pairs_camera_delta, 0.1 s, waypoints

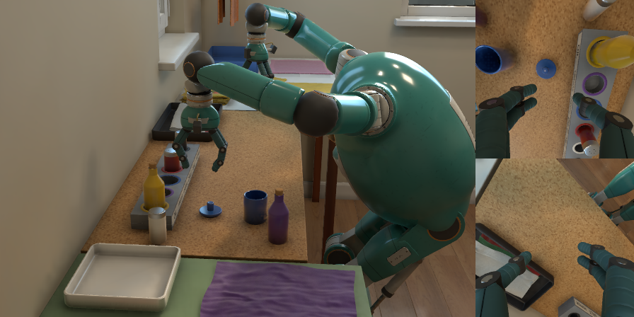R 59 -235 1957, 0 93 37, 65 29 -71, 71, tips 0 -45 146, 12 43 147, -12 43 147. L -88 11 1425, -1 93 38, -100 -3 7, 55, tips 0 37 145, 12 -35 146, -12 -36 146. Base. Camera 663, 0 -93 -37

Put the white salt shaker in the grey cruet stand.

R: position x=+0 y=+0 z=+1 rotation rx=+0.1 ry=-0.6 rz=-0.1 grip=+1 thumb thumb_x=+0 thumb_y=+0 thumb_z=+0 index index_x=+0 index_y=+0 index_z=+0 middle middle_x=+0 middle_y=+0 middle_z=+0 | L: position x=+4 y=+20 z=-51 rotation rx=-0.5 ry=+0.3 rz=+0.1 grip=+1 thumb thumb_x=+0 thumb_y=-1 thumb_z=+0 index index_x=+0 index_y=+0 index_z=+0 middle middle_x=+0 middle_y=+0 middle_z=+0 | base forward=+0 left=+0 turn_left=+0.0
